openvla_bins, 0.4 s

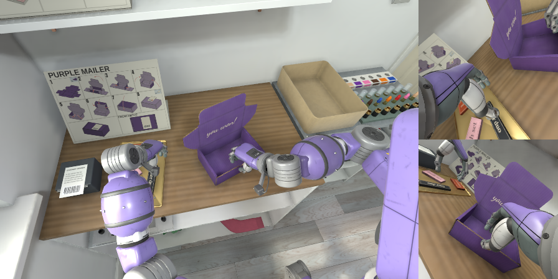R 101 88 732, -15 42 90, -58 -77 26, 25, tips 15 27 124, 21 67 125, 4 67 125, -13 67 122. L -175 83 725, 2 59 81, -23 79 -57, 62, tips 15 -8 124, 21 -85 125, 4 -85 125, -13 -86 121. Base. Camera 1548, 0 -57 -82

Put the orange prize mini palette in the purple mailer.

146 126 147 117 147 137 66 128 128 128 128 128 128 128 128 128 128 128 128 92 117 146 128 97 81 165 128 128 128 128 128 128 128 128 128 128 128 128 128 128 128
